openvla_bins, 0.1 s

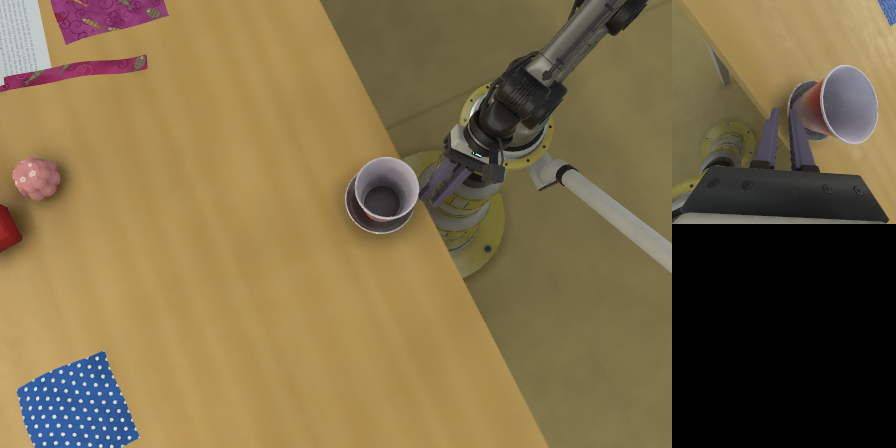R 158 -46 1081, -43 57 70, -90 -35 -27, 13. Camera 1125, 0 -19 -98

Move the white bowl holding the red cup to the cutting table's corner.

126 128 129 128 128 129 41
